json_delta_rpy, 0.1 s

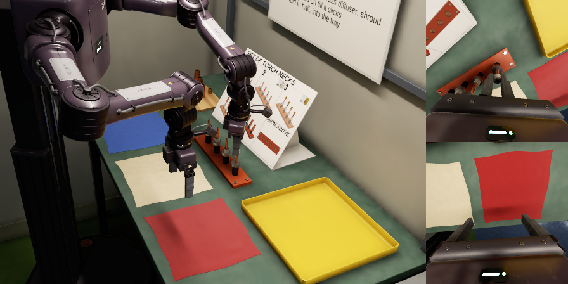R 400 -245 161, 0 0 -100, 49 -87 0, 110. L 545 3 111, 0 0 -100, -11 -99 0, 17. Base. Camera 550 -1287 970, -5 84 -54, 100 8 3

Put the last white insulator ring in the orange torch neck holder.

{"left": {"position": {"x": -0.2, "y": 0.1, "z": -2.5}, "grip": 0.13}}
